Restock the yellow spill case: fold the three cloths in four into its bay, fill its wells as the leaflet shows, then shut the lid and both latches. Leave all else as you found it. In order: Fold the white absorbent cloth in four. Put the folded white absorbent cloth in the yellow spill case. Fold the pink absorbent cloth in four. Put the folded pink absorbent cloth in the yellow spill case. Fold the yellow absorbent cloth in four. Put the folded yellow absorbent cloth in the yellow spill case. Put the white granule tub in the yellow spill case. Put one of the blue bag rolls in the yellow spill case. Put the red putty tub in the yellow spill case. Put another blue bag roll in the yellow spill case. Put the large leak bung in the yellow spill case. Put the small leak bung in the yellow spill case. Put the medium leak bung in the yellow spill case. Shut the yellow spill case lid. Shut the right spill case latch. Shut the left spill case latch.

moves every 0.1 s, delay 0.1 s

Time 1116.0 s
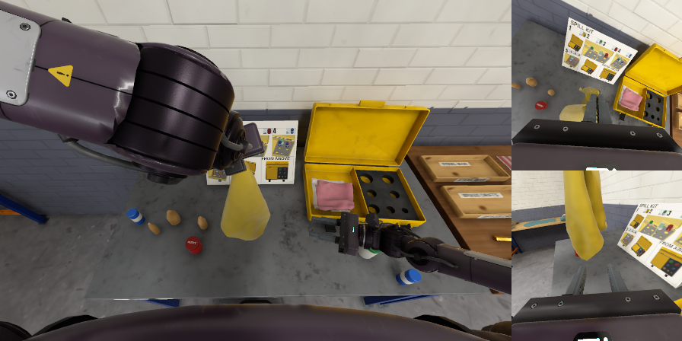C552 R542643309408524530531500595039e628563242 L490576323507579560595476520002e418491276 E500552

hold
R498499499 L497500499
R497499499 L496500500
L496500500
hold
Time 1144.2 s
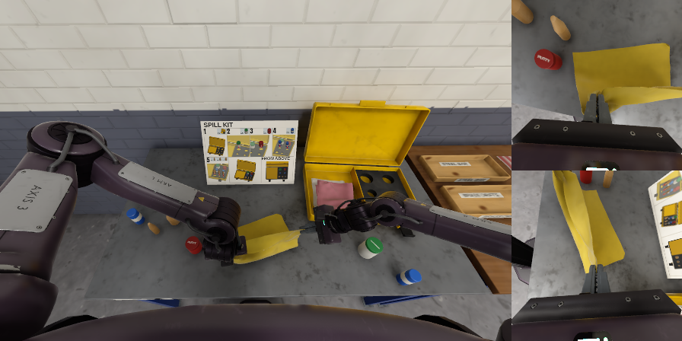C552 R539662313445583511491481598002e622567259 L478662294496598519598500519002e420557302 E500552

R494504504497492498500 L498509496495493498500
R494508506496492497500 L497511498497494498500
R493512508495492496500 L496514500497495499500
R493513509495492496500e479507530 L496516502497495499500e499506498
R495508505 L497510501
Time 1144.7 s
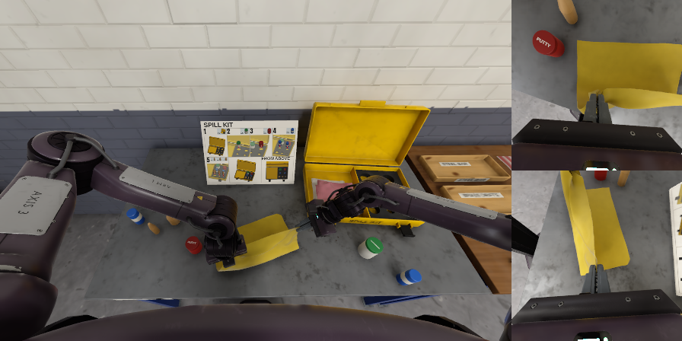C552 R536667316449586496475490596002e614572271 L477668293496599511595501531002e418561301 E500552

R498502501499498499500 L499503499
hold
L500499498
hold
hold
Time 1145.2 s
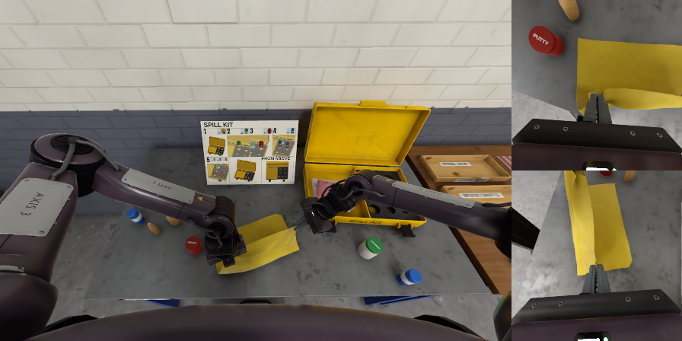C552 R535668317450586493472492596002e613572273 L477670293496599510594500533002e418561300 E500552

hold
hold
R496508507498498498500 L496507507499499500500
R494517514496495496500 L493515514498498500500
R492520517494494495500 L492519517498498499500
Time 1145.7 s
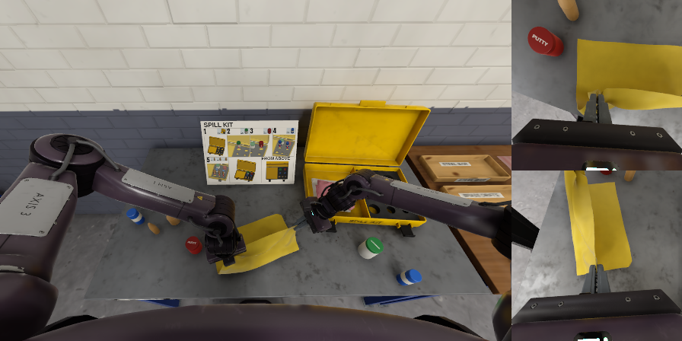C552 R534671320451587490470494595002e607574279 L476672296496600509594501534002e417562300 E500552

R492519518494495495500 L491518517498498498500
R492517517495495495500 L492516517498498499500
R493516515495495495500 L493515515498498499500
R494515515495495495500 L493515515498499499500
R494514515495496495500 L492514516
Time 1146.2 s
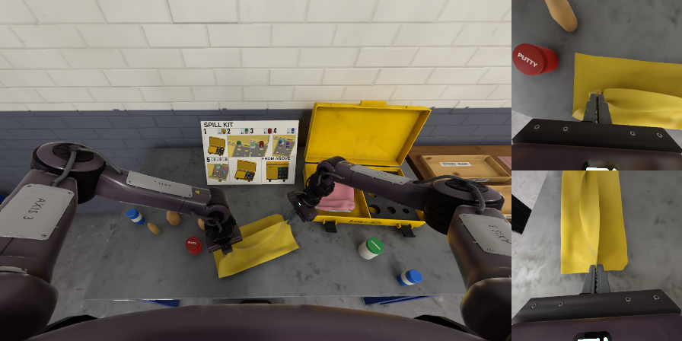C552 R531682329461589475460508592002e586578292 L472682305498600504593501537002e416565298 E500552

R494513514495497495500 L494512515499500499500
R495513511496498495500 L494511513498500499500
R497512509497499495500e430508504 L495509511
R498508509498499496500e437510496 L496507509499500499500
R496500514500498497500e458509493 L497506508
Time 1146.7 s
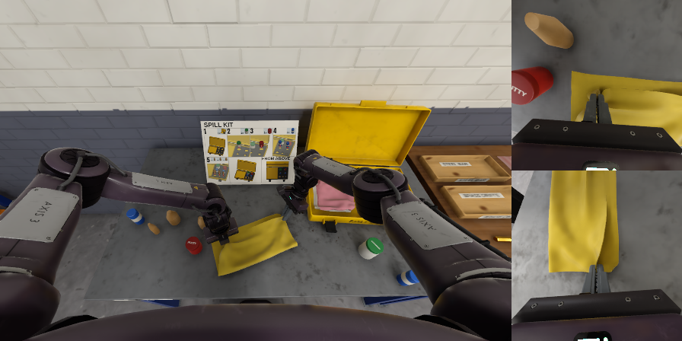C552 R528690336469589466458519588002e552583296 L469689313499600501593501537002e418568297 E500552

R495500509499498497500e482505496 L497506508
R499501501498498498500e496501499 L498503505
L500500501500499500500
hold
hold
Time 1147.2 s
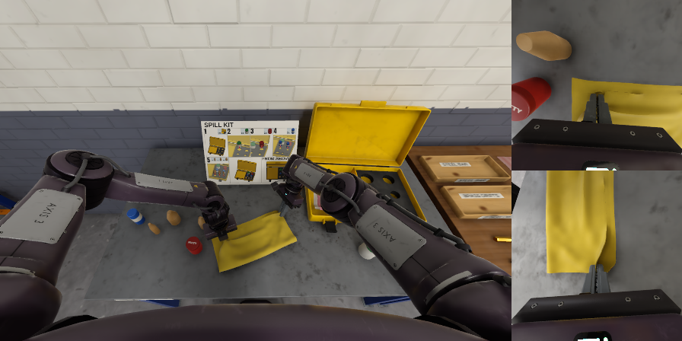C552 R527691340474589463455522587002e548583296 L468691316500600501593500537002e418569298 E500552

L500499499500500500500
hold
R501497496
R502497495
R503497495
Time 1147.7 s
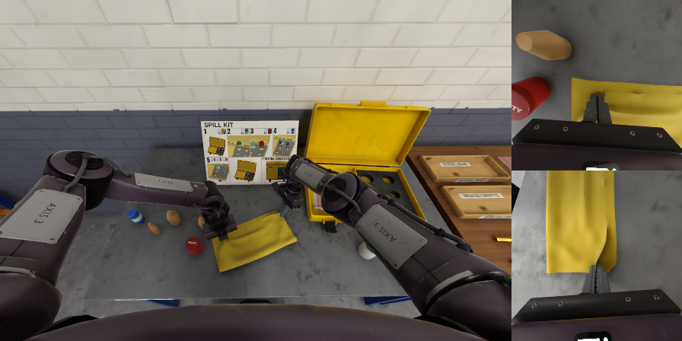C552 R527691340473589463456522587002e549583296 L468691316500600500593500537002e418569298 E500552

hold
hold
hold
R499498499 L499502502
R498498502501501500500 L498504505
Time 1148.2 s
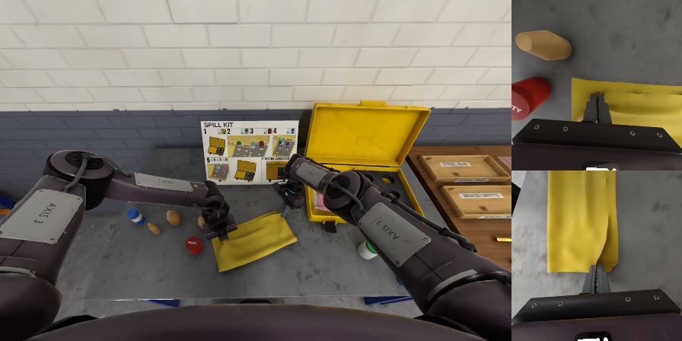C552 R527691340473589463456522587002e549583296 L468691316500600500593500537002e418569298 E500552

R498498502502501501500 L497503505
R499499501503501501500 L498502504
R500499499 L499502503
R500498498502501500500
L500500499
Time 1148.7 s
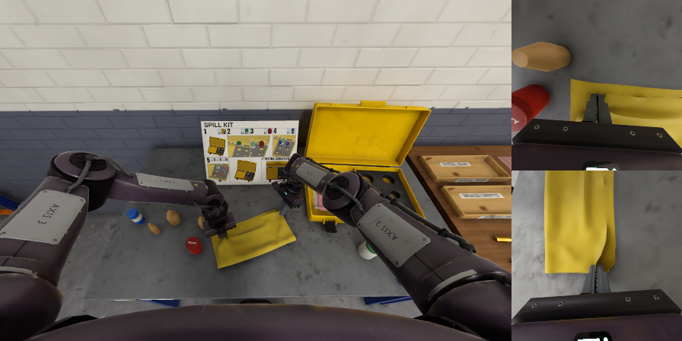C552 R526691342472590467457519588002e549582296 L467693319500600500593500537002e419570298 E500552

R501497498 L500500499500500500510
L499500499500500500506
L499500499500500500509
L498500499
L497500498500500500514
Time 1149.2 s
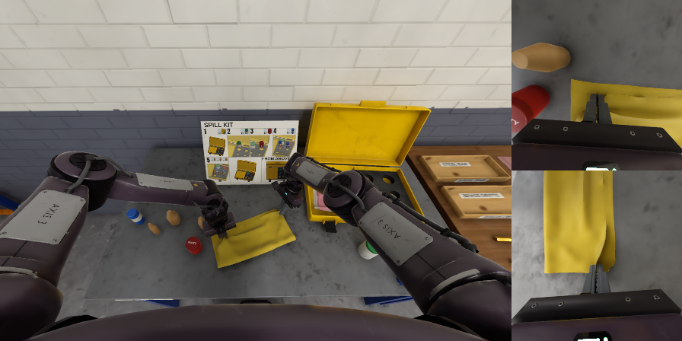C552 R526691342472590468457518588002e549582296 L467693319500600500593500537006e419570298 E500552

L497500497
L497499497500500500516
L496499497
L496499498500500500505
L497499498e496504497
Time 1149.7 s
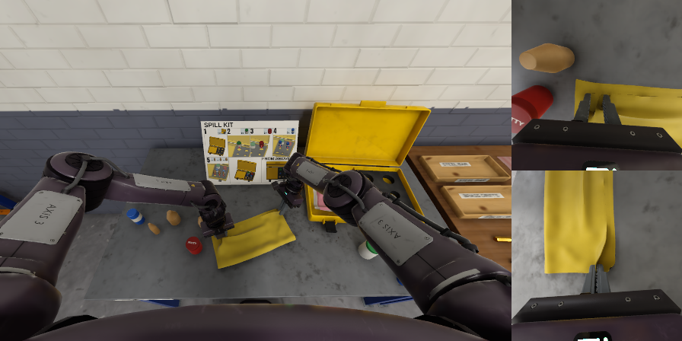C552 R526691342472590468457518588002e549582296 L464693318500600500593500537027e417569297 E500552

L497499498500500501506e496506496
L497500497
L498500498500500500505
L498499498
R501498496500500501510
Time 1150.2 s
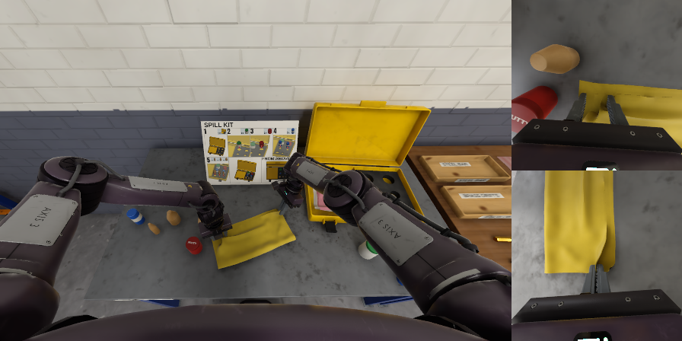C552 R526691342472590468457518588002e549582297 L463693318500600500593500537038e415571296 E500552

R501498496500500501506
R501498497500500500508
hold
hold
hold
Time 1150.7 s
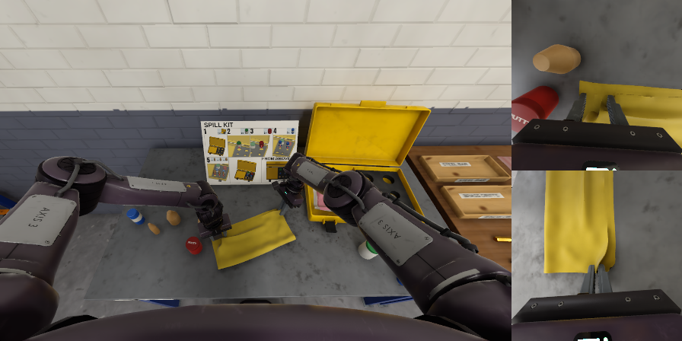C552 R526691342472590468457518588006e549582296 L463693318500600500593500537038e415571295 E500552

hold
hold
R501498497500500500506
R500498497501500500500 L500499499
R500497498502501501505 L500498499
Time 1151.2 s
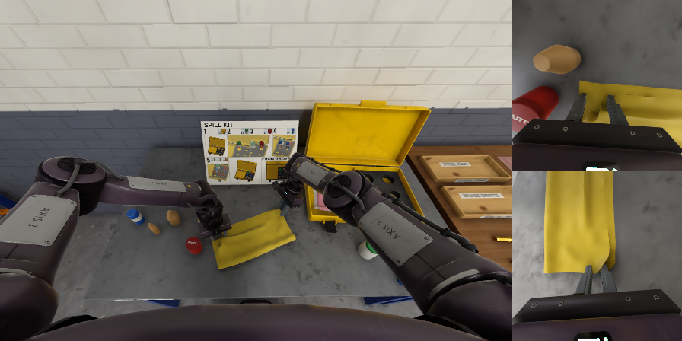C552 R526691342472590467457518588016e549582296 L463693318500600500593500537038e415571296 E500552

R500496501502501501500 L500496499
R499496502502501501505 L500494499
R498496502502501501500 L500493499
R499496502502501500500 L500493499
R498496502503501500500 L501490499
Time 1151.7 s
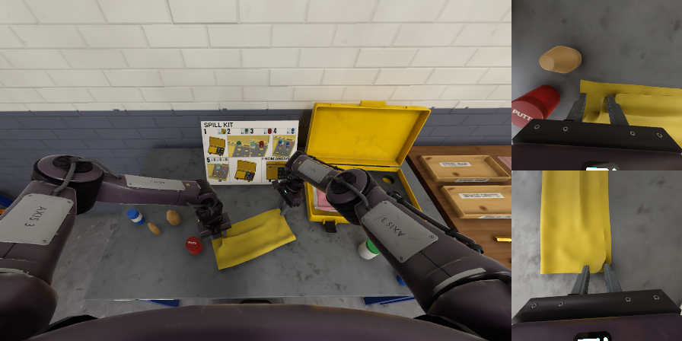C552 R525690345470591471458515590026e550581297 L463691318500600500593500537038e413569296 E500552

R498495502503501500500 L501486499
R499495503503501499500 L502482499
R498494503504501499500 L502481499
R499493502504502499500 L503481500
R500492500504502499500 L504483500
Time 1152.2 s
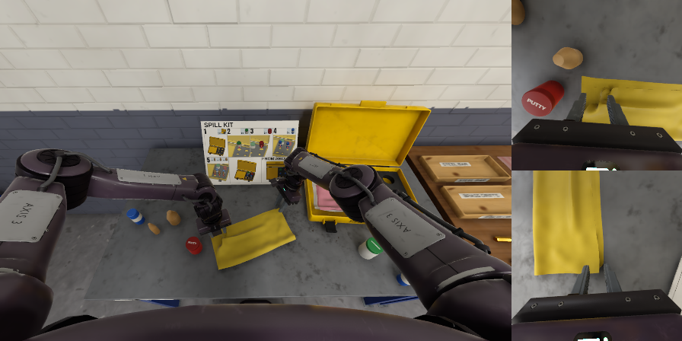C552 R524688348470593478460509591026e555578299 L463682318500600500593500537038e411564296 E500552

R501493496504501498500 L504486500
R502488496505501498503e528494500 L505488501
R502481496507501498500e537493498 L507490501
R503478494507502498504 L509492501
R502476492507502498500 L510493502
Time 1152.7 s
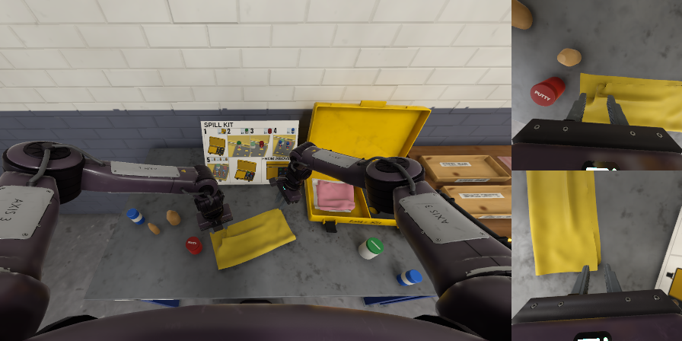C552 R524681348473596488463501593026e575573299 L466676319500600500593500537038e411561297 E500552

R502477491506501499500 L509494503
R501485494
R499495496501500500500 L501499500
L500500499
R499499499
